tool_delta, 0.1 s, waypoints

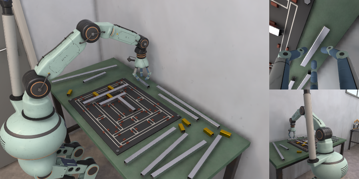R 23 809 1345, 1 100 0, 84 -1 54, 44, tips 0 -30 147, 26 15 146, -26 15 146. Base. Camera 844, -2 56 83, 100 3 0

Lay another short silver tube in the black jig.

R500500524501500499499t500499500i500500500m500501500 B500500500
